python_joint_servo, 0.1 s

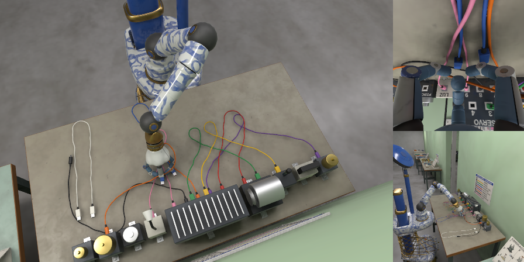R joints 144 -43 107 115 86 45 -136, 578 -152 30, 54 -9 -84, 54 80 26, 29, tips 0 -23 132, 20 12 132, 18 -11 95. Torso joints 401. Base. Camera 862 -139 1086, -37 16 -92, 34 94 2
arm.servo_j([2.518, -0.756, 1.874, 2.008, 1.507, 0.781, -2.375])
arm.gripper.move(0.029)
arm.move_thumb(0.000, -0.023, 0.132)
arm.move_index(0.020, 0.012, 0.132)
arm.move_middle(0.018, -0.011, 0.095)
torso.move(0.401)
base.move(0.000, 0.000, 0.000)

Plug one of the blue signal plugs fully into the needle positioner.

arm.servo_j([2.572, -0.804, 1.907, 1.924, 1.505, 0.801, -2.331])
arm.gripper.move(0.028)
arm.move_index(0.020, 0.011, 0.133)
